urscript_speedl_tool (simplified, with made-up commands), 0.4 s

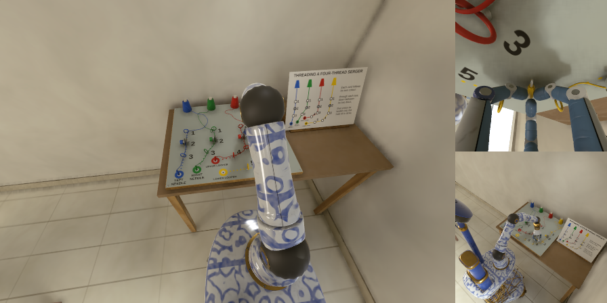R 198 633 502, 37 90 -23, 84 -22 49, 10, tips 0 -14 132, 11 7 132, -10 6 131. Base. Head -6 51. Camera 1426, 0 78 62, 100 0 0

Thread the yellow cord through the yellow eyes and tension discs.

speedl(in_tool([-0.006, 0.003, -0.015, 0.00, 0.00, 0.00]), a=5)
rq_move(241)
set_thumb([0.000, 0.000, 0.000])
set_index([0.000, 0.000, 0.000])
set_middle([0.000, 0.000, 0.000])
set_base([0.000, 0.000, 0.000])
set_head([0.00, 0.00])
